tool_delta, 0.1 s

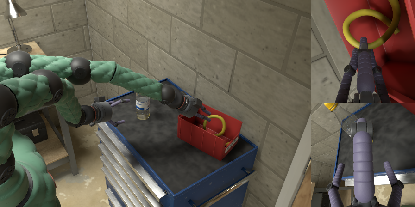R -142 835 1069, 65 35 67, 72 1 -70, 102. L 226 873 1059, 76 62 19, -43 70 -58, 21. Camera 986, 0 60 80, 100 0 0

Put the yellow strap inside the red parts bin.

R490485548501508500500 L499501500500500500513
